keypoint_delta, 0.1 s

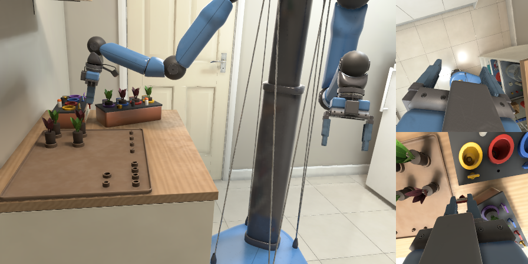R -432 366 1390, -16 99 -4, -20 0 98, 26. L 420 318 873, -9 93 -36, -97 0 25, 94. Base. Camera 495, 2 33 94, 100 -5 0

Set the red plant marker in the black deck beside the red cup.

R471490539497501506499501497 L500500500 B500500500
